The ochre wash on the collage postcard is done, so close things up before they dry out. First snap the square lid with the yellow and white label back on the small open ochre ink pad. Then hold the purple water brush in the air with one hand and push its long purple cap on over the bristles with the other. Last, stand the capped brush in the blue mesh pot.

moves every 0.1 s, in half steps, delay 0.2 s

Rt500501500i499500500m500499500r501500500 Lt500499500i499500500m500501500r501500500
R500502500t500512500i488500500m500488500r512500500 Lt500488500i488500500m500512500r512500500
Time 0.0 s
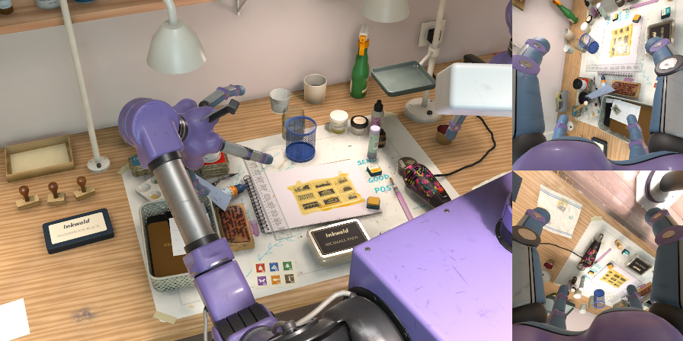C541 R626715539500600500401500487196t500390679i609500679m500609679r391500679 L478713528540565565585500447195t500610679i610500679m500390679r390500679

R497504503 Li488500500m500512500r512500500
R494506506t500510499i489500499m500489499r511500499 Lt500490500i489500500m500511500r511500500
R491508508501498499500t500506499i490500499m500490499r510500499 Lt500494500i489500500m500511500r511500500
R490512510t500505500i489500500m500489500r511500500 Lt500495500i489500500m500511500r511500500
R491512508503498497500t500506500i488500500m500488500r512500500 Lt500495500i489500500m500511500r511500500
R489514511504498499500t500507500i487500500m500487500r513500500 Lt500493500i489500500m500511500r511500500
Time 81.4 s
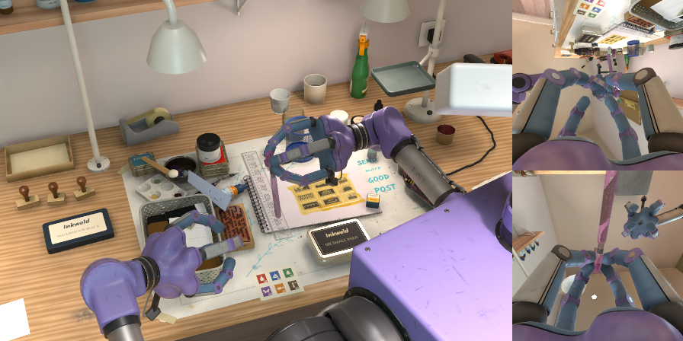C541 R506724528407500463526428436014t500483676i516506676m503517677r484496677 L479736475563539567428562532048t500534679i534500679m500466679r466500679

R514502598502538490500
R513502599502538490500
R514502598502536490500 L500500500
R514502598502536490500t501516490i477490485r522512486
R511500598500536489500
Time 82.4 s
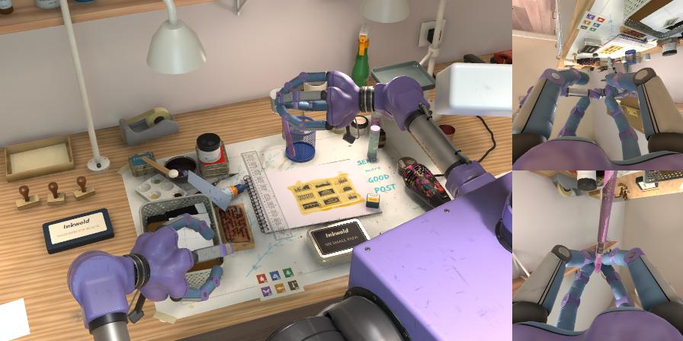C541 R512726583405519525469430436014t500484676i516506676m503517677r484496677 L475734470560548564423557529048t500534679i534500679m500466679r466500679

R510502596502538490500t501516490
R509502592502536490500t501516490
R509500581500530492500t501516490r522513486
R508500565500524492500t501516490
R505502545500520494500t501516490
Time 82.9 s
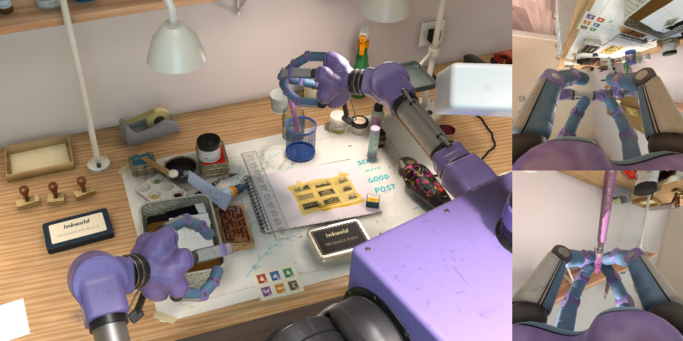C541 R515727610419527553445435448014t500484676i516506676m503517677r485496677 L475734470560548564423557529048t500534679i534500679m500466679r466500679

R501500530501514496500t501516490
R500500514t502516490
Rt502516490
Rt502516490i476489484
Rt502516490
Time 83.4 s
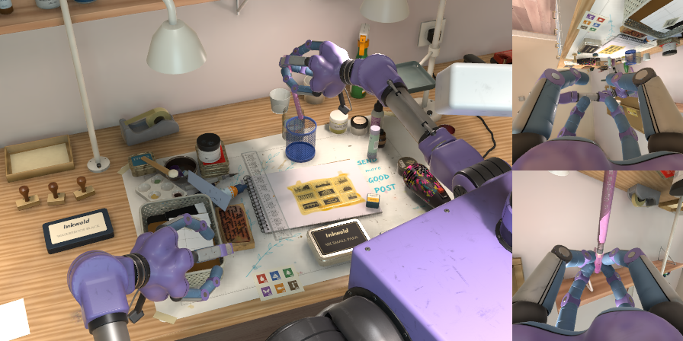C541 R517727621429530563435438456014t500484676i516506676m503518677r485496677 L475734470560548564423557529048t500534679i534500679m500466679r466500679

R500502500t502516490
R500514500501500499500t502516490
R501530499501500496500t502516490r521514485
R504546496t502516490
R509556492t502516490
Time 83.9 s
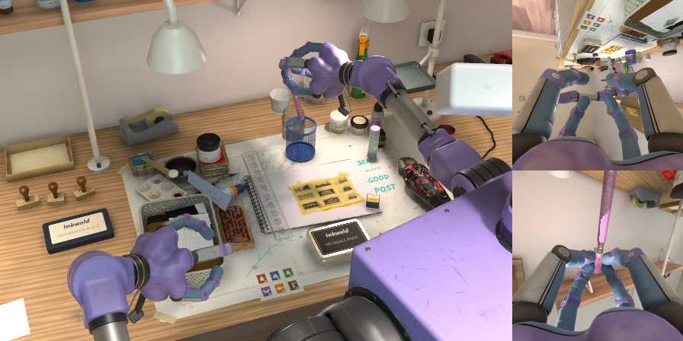C541 R517729621429530564435438456014t500484676i516506676m503517677r485496677 L475734470560548564423557529048t500534679i534500679m500466679r466500679

R510562490t502516490
R511560492t502516490
R511560492t502516490
R510560490t502516490
R507548493t502516490m495478487
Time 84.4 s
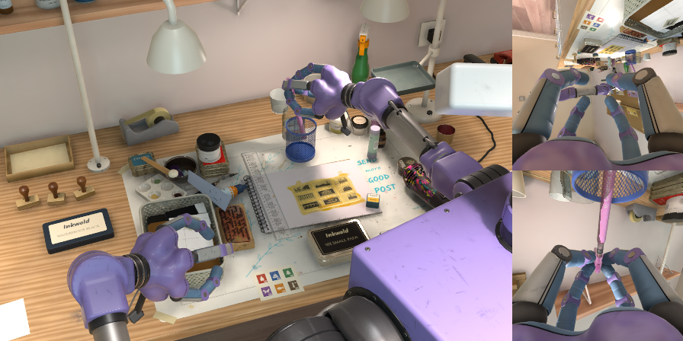C541 R519744619429530564434439456014t500484676i516506676m503518677r485496677 L475734470560548564423557529048t500534679i534500679m500466679r466500679

R506536494t502516490
R504526496t502516490
R503518497t502516490
R500508500t502516490
Rt502516490
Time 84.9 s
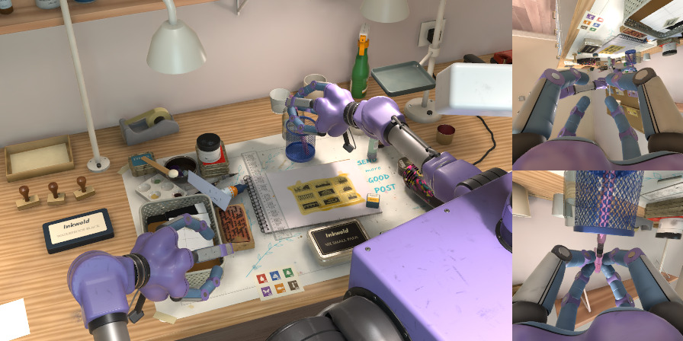C541 R521755617429530564434439456014t500484676i516506676m503518677r485496677 L475734470560548564423557529048t500534679i534500679m500466679r466500679

Rt502516490
Rt502516490
Rt502516490r521514486
Rt502512493i482496489m496483491r517506490
Rt501504498i494497497m499494497r506504497
Rt500499500i501500500m500501500r499500500
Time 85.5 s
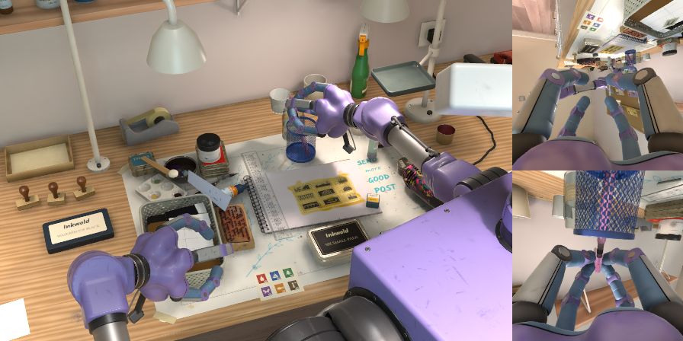C541 R521756617429531564434439456014t500484676i516507675m503518677r484496677 L475734470560548564423557529048t500534679i534500679m500466679r466500679

Rt500497500i503499500m500503500r497500500
Rt500495500i504499500m500504500r495500500
Rt500486501i514496501m498513500r484503501
Rt500486501i517495502m497512500r483504501
Rt500491502i510495503m497509501r489503502
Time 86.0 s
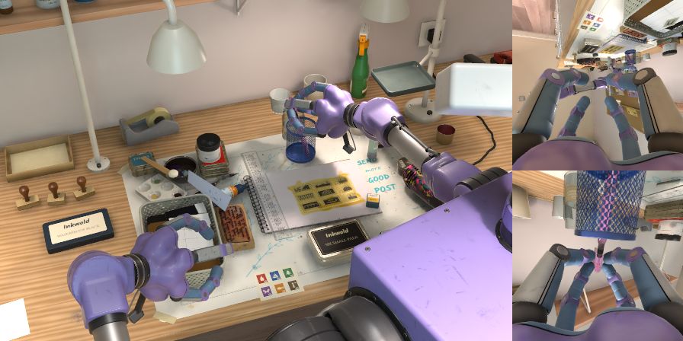C541 R521756617429531564434439456021t500480676i520508676m504521678r482496677 L475734470560548564423557529048t500534679i534500679m500466679r466500679

Ri503496502
hold
hold
R500498500
R501496499
R507490493
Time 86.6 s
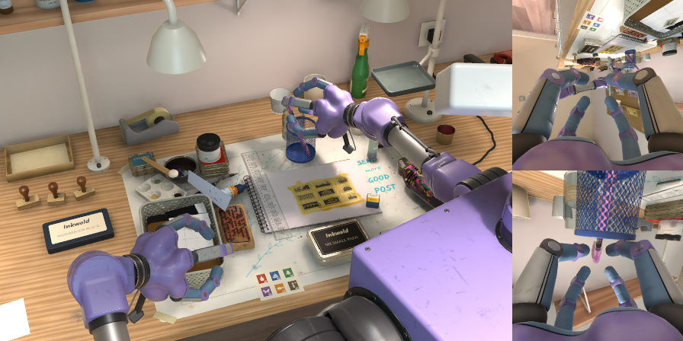C541 R521756617429531564434439456046t500467679i533500679m500533679r467499679 L475734470560548564423557529048t500534679i534500679m500466679r466500679

R513482487r500501500
R519476482
R524470479
R533462471
R539456462
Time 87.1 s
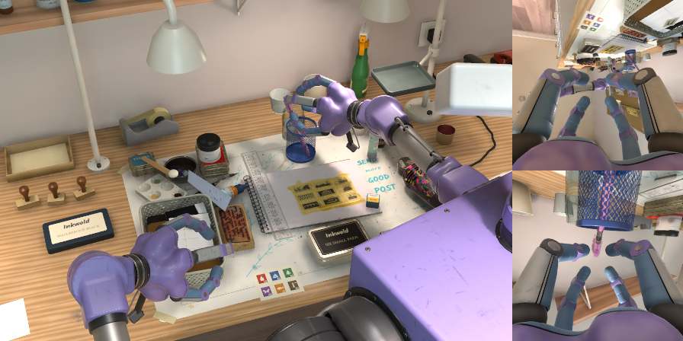C541 R524752615430531564434439456046t500467679i533500679m500533679r467500679 L475734470560548564423557529048t500534679i534500679m500466679r466500679

R543452458
R544450457
R540452461
R534460467
R524470476
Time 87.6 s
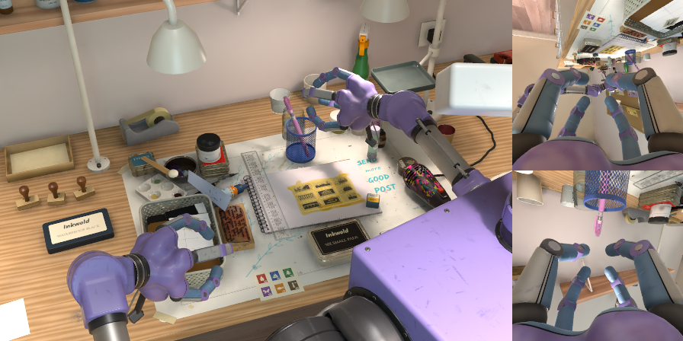C541 R534740605430531564433439457046t500467679i532500679m500533679r467500679 L475734470560548564423557529048t500534679i534500679m500466679r466500679

R517482486
R507492493
R501498499500498500500
hold
hold
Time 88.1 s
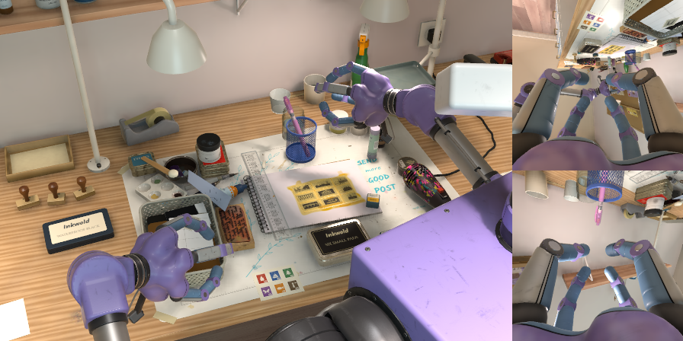C541 R541733600430531564434439456046t500467679i532500679m500533679r467500679 L475734470560548564423557529048t500534679i534500679m500466679r466500679

hold
hold
hold
hold
hold
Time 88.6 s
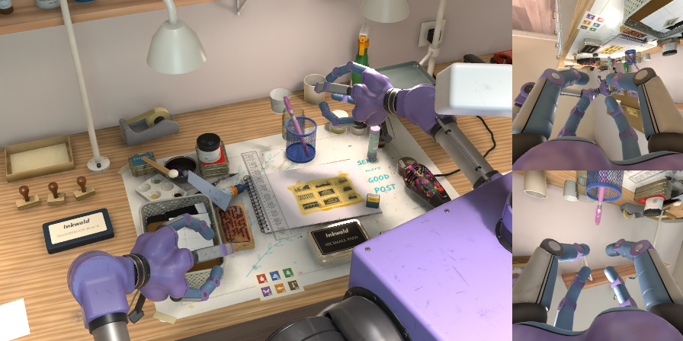C541 R540733600429531564434439456046t500467679i532500679m500533679r467500679 L475734470560548564423557529048t500534679i534500679m500466679r466500679

hold
hold
hold
hold
hold
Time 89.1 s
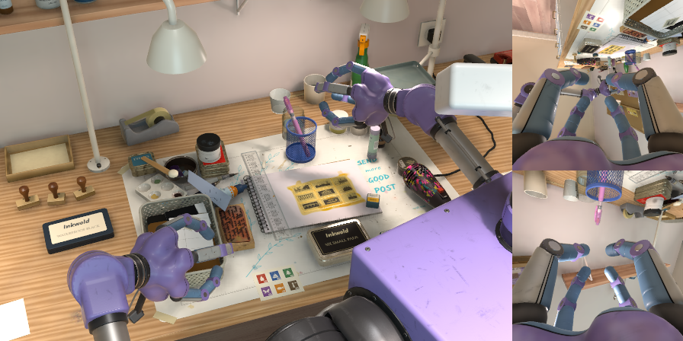C541 R540733600429531564434439456046t500467679i532500679m500533679r467500679 L475734470560548564423557529048t500534679i534500679m500466679r466500679

done
